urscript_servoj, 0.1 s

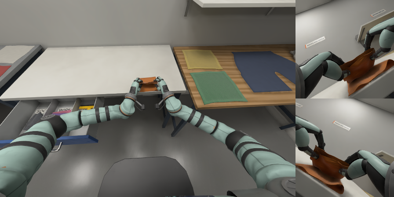R joints 35 36 -47 99 -51 -40 125, 594 -78 861, 77 41 -49, 54 1 84, 0, tips 14 35 103, 18 47 104, 4 47 104. L joints 56 35 -74 95 -35 -67 141, 593 10 860, 77 -40 -49, -54 -1 -84, 0, tips 13 -36 103, 16 -48 105, 4 -47 104. Torso joints 203. Base. Head -3 45. Camera 164 -4 1312, 57 -4 -82, -5 -100 1
servoj([0.6175, 0.6239, -0.8270, 1.7282, -0.8949, -0.6982, 2.1769]) # right
rq_move(255) # right
set_thumb([0.014, 0.035, 0.103]) # right
set_index([0.018, 0.047, 0.104]) # right
set_middle([0.004, 0.047, 0.104]) # right
servoj([0.9722, 0.6057, -1.2863, 1.6567, -0.6084, -1.1670, 2.4635]) # left
rq_move(255) # left
set_thumb([0.013, -0.036, 0.103]) # left
set_index([0.016, -0.048, 0.105]) # left
set_middle([0.004, -0.047, 0.104]) # left
set_torso([0.203])
set_base([0.000, 0.000, 0.0000])
set_head([-0.0521, 0.7869])

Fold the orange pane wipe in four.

servoj([0.5889, 0.6084, -0.8244, 1.7152, -1.0086, -0.6970, 2.2424]) # right
set_thumb([0.015, 0.048, 0.097]) # right
set_index([0.017, 0.037, 0.100]) # right
set_middle([0.004, 0.044, 0.102]) # right
servoj([0.9506, 0.5922, -1.2971, 1.6405, -0.6718, -1.1866, 2.4899]) # left
set_thumb([0.015, -0.050, 0.097]) # left
set_index([0.016, -0.036, 0.100]) # left
set_middle([0.004, -0.043, 0.102]) # left
